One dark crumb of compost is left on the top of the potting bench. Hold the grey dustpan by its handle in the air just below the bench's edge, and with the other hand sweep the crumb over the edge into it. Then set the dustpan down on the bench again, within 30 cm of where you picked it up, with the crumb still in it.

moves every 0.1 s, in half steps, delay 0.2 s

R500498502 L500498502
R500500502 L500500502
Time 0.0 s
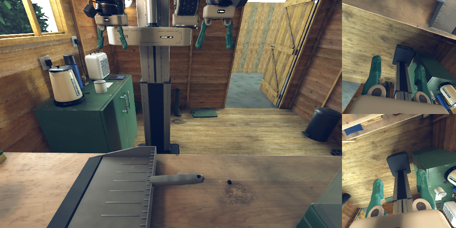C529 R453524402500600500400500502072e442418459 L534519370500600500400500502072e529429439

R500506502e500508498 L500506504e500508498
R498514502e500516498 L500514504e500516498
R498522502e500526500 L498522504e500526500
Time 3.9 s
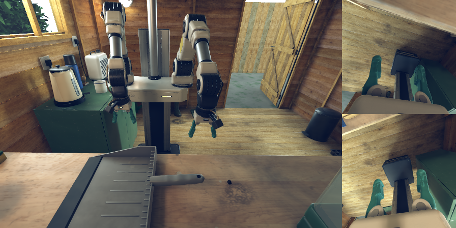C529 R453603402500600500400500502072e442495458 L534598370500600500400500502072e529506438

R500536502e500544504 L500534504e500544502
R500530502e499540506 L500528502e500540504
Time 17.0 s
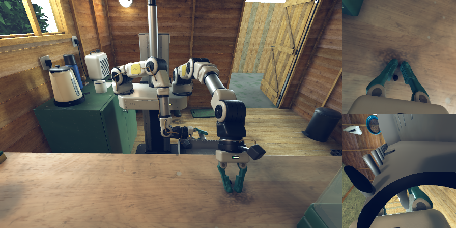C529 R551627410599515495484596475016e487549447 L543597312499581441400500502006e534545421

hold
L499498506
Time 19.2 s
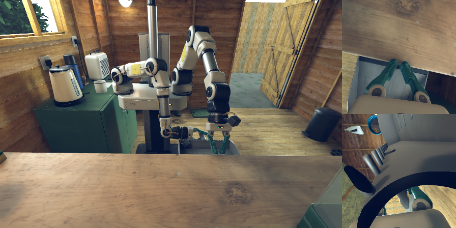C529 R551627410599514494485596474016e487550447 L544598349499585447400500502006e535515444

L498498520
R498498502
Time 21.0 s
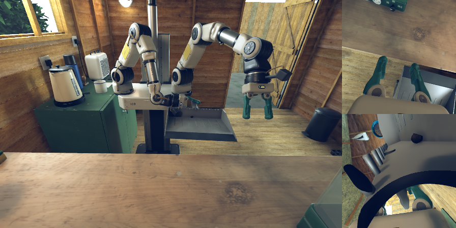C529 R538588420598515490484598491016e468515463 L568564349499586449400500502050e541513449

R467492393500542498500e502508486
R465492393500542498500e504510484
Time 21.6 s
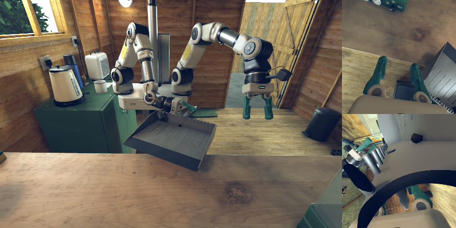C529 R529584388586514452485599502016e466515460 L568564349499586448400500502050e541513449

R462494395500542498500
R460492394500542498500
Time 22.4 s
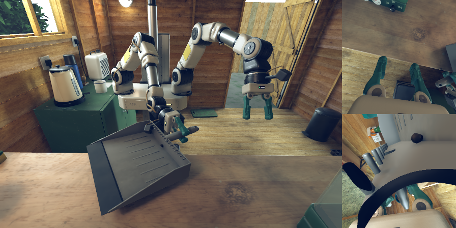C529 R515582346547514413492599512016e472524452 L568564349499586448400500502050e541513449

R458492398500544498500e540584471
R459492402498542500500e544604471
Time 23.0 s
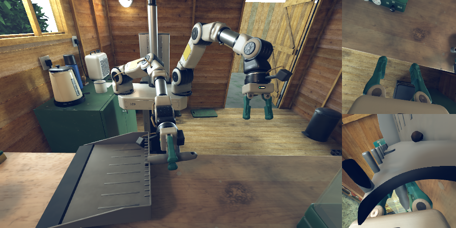C529 R504581319511514402502599515016e483546443 L568565349499586448400500502050e541513450

R497500475498508502500e469512460
R487500472500512500500e453500452
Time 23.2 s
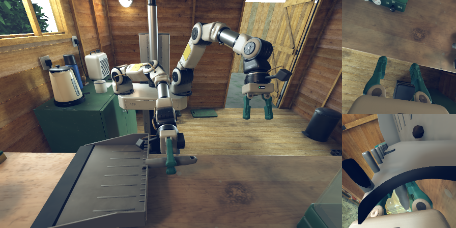C529 R504581316507514401502599514016e485554443 L568564349499586448400500502050e541513450

R485514474500510496500e459518455
R487530478501506494500e468536462
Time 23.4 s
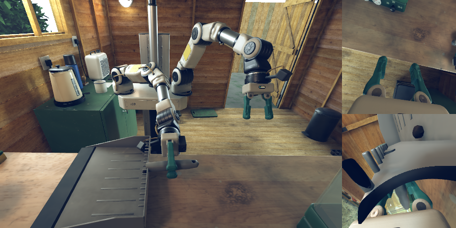C529 R504581314505513401503599513016e483556439 L568564349499586448400500502050e541513450

R490532487e479534475
R494522497500502500500e489522489
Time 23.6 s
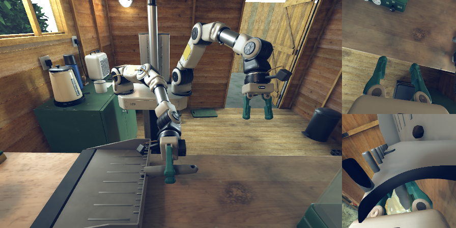C529 R502583310500514401506599514016e479557435 L568564349499586448400500502050e541513450

Re497508496
hold
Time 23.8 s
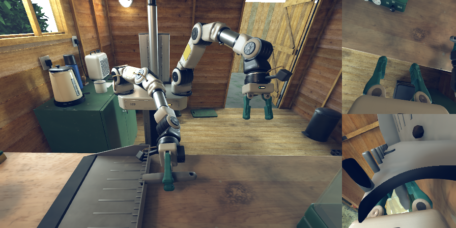C529 R502586309500514401508599514016e476560432 L568564349499586448400500502050e541513450

hold
hold
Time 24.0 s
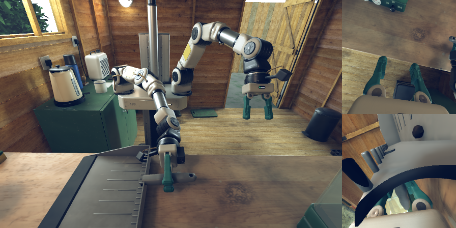C529 R502587309499514401508599514016e476561432 L568564349499586448400500502050e541513450

R498500502500500500531
hold
hold
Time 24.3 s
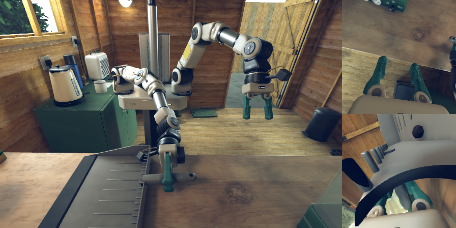C529 R502587309499514401508599514016e476561432 L568564349499586448400500502050e541513450

hold
hold
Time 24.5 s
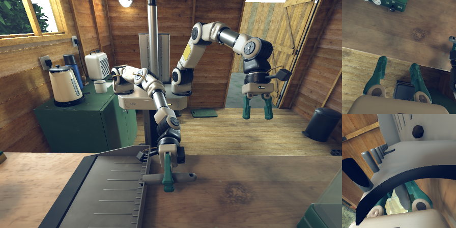C529 R502587309499514401508599514016e476561432 L568564349499586448400500502050e541513450

hold
hold
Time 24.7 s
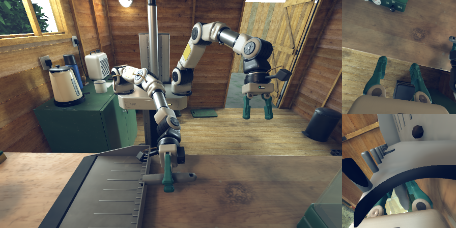C529 R502588309499514401508599514025e476561432 L568564349499586448400500502050e541513449

hold
R497498510
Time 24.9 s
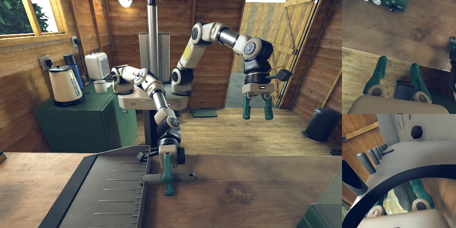C529 R502588308499514401508599514047e476561432 L568564349499586448400500502050e541513450

R499496528e533486530
R500492550e557478559
R499482576500500502500
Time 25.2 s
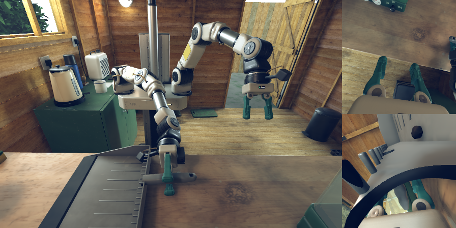C529 R502588309499514401508599514047e476561432 L568564349499586448400500502050e541513450

R495474592
R494458598500502500500
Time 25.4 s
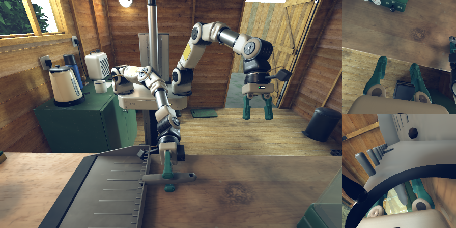C529 R502587312500514401508599514047e481559437 L568564349499586448400500502050e541513450

R492446596
R491434588
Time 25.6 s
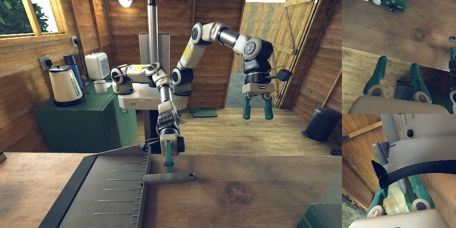C529 R503585321500514401506599514047e489556447 L568564349499586448400500502050e541513450

R493434574e503438571
R495444556e503460557
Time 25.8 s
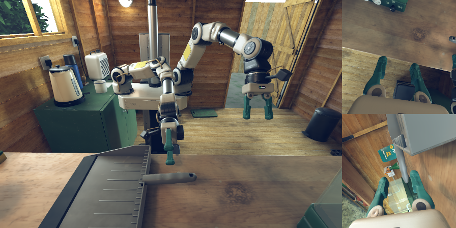C529 R503580330500514401507599514047e492549456 L568564349499586448400500502050e541513449

R495460538e503478541
R496478520e502492520
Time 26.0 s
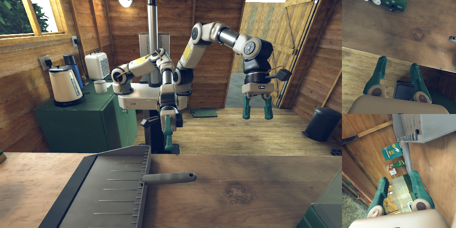C529 R502574337500514401507599514047e492542463 L568564349499586448400500502050e541513449

Re501500506
hold
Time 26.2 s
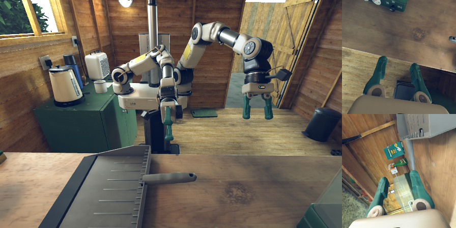C529 R502570341500514401507599514047e492539467 L568564349499586448400500502050e541513449

hold
hold
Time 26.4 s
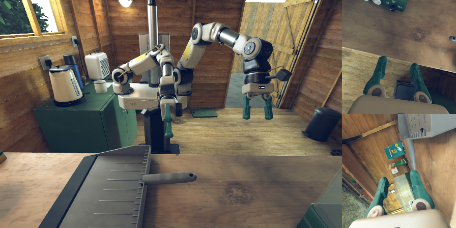C529 R502569342499514401507599514047e492539468 L568565349499586448400500502050e541513449

hold
hold
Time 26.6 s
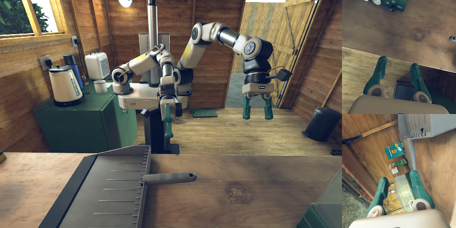C529 R502569342499514401507599514047e492539468 L568564349499586448400500502050e541513449

hold
hold
R498496502
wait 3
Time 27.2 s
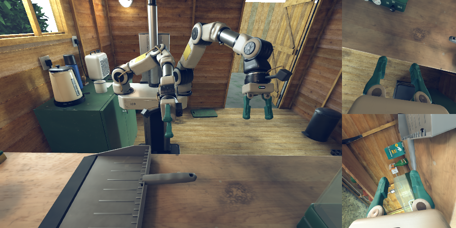C529 R502569342499514401507599514047e492539468 L568564349499586448400500502050e541513449

hold
hold
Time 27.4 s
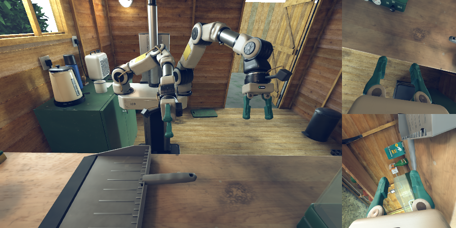C529 R502569342499514401507599514047e492539468 L568564349499586448400500502050e541513449

hold
hold
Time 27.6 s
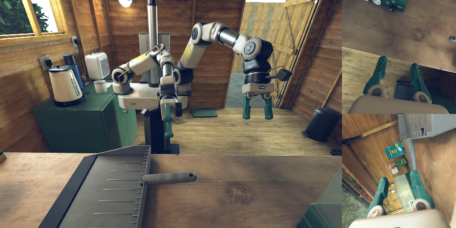C529 R502569342499514401507599514047e492539468 L568564349499586448400500502050e541513449

hold
hold
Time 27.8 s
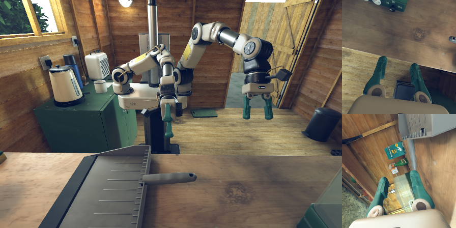C529 R502569342499514401507599514047e492539468 L568564349499586448400500502050e541513449

hold
hold
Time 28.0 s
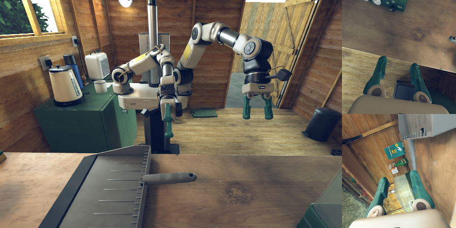C529 R502569342499514401507599514047e492539468 L568564349499586448400500502050e541513449

done
